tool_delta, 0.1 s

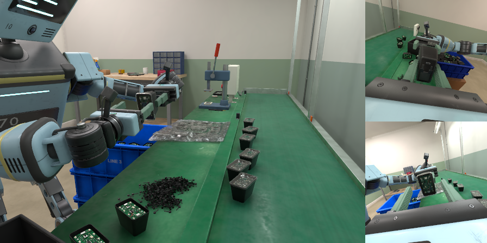R -128 133 653, 30 -18 94, 95 -1 -30, 74. L -100 138 745, -29 18 -94, -95 3 30, 40. Camera 390, 0 26 97, 100 0 0

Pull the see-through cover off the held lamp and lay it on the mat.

R499500510500501499500 L501501500500500500489
